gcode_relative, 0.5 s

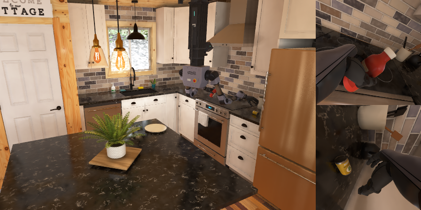R 521 -550 131, -21 -77 -60, 96 -29 2, 75, tips 15 2 125, 25 91 126, 5 92 125, -15 92 122, -37 91 109. L 598 83 167, 0 -84 -54, -100 0 0, 47, tips 16 -14 125, 23 -76 125, 5 -76 125, -13 -77 122, -34 -77 109. Base. Camera -2256 -1605 960, 67 68 -29, 71 -71 -1

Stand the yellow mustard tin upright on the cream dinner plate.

T1 G91 G1 X27.1 Y2.3 Z-41.2 A12.2 B-2.5 C-1.4 S74.7
T2 G91 G1 X0.0 Y0.0 Z0.0 A0.0 B0.0 C0.0 S31.8
T2 M100 (index) 1.0 -0.1 0.1
T2 M100 (little) 0.0 -0.2 -0.7
